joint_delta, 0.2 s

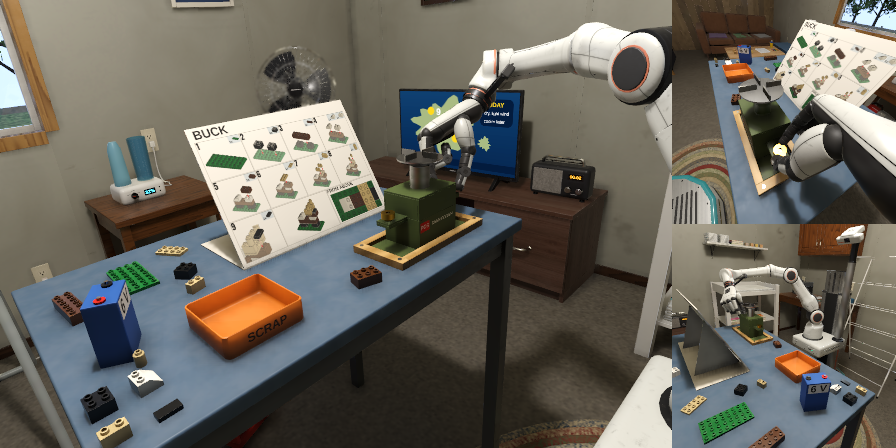R joints 29 31 67 4 118 -106, 604 -112 96, -33 34 -88, 70 71 1, 10, tips 22 45 176, 22 88 178, 10 64 89, -15 60 80, -31 59 73. Torso joints 251. Base. Camera 57 679 398, 71 -60 -37, -67 -74 -9

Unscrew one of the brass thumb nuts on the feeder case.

R489546434438594426490t500514496i502485495m500499500r500500500l501500501 B500500500
